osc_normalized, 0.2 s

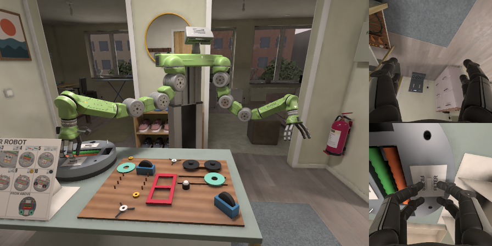R 198 -809 109, -6 -13 -99, 91 -41 0, 25, tips 18 -20 147, 18 20 147, -18 20 146, -18 -21 147. L 550 455 35, 41 -14 -90, 32 95 0, 126, tips 18 74 147, 18 -74 147, -18 -74 147, -18 74 147. Base. Camera 1118 -730 506, -82 48 -31, 51 86 -1

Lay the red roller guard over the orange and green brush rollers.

[0.146, 0.187, 0.083, 0.024, -0.013, -0.027, 0.61, 0.000, 0.000, 0.000, 0.000, 0.000, 0.000, 0.000, 0.000, 0.000, 0.000, 0.000, 0.000, -0.001, 0.002, -0.001, 0.000, 0.000, 0.000, -1.00, 0.000, 0.000, 0.000, 0.000, 0.000, 0.000, 0.000, 0.000, 0.000, 0.000, 0.000, 0.000, 0.000, 0.000, 0.000]
